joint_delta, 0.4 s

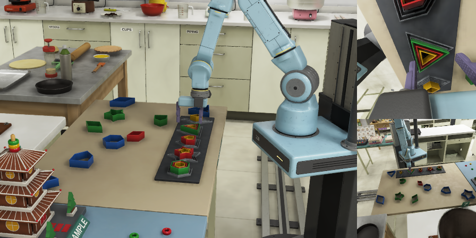R joints 42 31 15 135 -6 17 -97, 378 -155 859, 6 12 -99, 91 -42 0, 72. Torso joints 511. Base. Camera 919 1495 1527, -25 -90 -36, -96 27 0

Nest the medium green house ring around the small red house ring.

R492519454397463596426500 B500500500
